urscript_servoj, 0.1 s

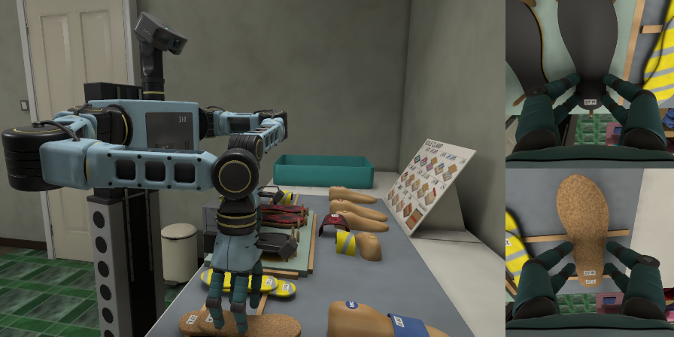R joints 80 53 -84 81 -96 87 -74, 538 -325 62, 0 0 -100, 21 -98 0, 44, tips 18 -30 131, 19 30 131, -19 31 131, -19 -30 131. L joints 90 2 -98 85 -89 82 6, 414 -80 67, -1 0 -100, 23 -97 0, 30, tips 18 26 130, 19 -21 130, -19 -23 130, -19 25 130. Torso joints 644. Base. Camera 774 -707 366, -47 87 -17, 88 48 0
servoj([1.3985, 0.9319, -1.4704, 1.4201, -1.6703, 1.5197, -1.2952]) # right
rq_move(154) # right
set_thumb([0.018, -0.030, 0.131]) # right
set_index([0.019, 0.030, 0.131]) # right
set_middle([-0.019, 0.031, 0.131]) # right
set_ring([-0.019, -0.030, 0.131]) # right
servoj([1.5722, 0.0320, -1.7067, 1.4748, -1.5543, 1.4353, 0.1078]) # left
rq_move(186) # left
set_thumb([0.018, 0.026, 0.130]) # left
set_index([0.019, -0.021, 0.130]) # left
set_middle([-0.019, -0.023, 0.130]) # left
set_ring([-0.019, 0.025, 0.130]) # left
set_torso([0.644])
set_base([0.000, 0.000, 0.0000])

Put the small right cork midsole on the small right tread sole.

servoj([1.3723, 0.9296, -1.4778, 1.4151, -1.6822, 1.4848, -1.2964]) # right
rq_move(176) # right
set_thumb([0.018, -0.026, 0.131]) # right
set_index([0.019, 0.026, 0.131]) # right
set_middle([-0.019, 0.026, 0.131]) # right
set_ring([-0.019, -0.026, 0.131]) # right
servoj([1.5452, 0.0277, -1.7299, 1.4624, -1.5774, 1.4071, 0.1029]) # left
rq_move(219) # left
set_thumb([0.018, 0.007, 0.124]) # left
set_index([0.019, 0.004, 0.119]) # left
set_middle([-0.019, 0.003, 0.119]) # left
set_ring([-0.019, -0.003, 0.118]) # left
set_base([0.000, 0.000, -0.0005])
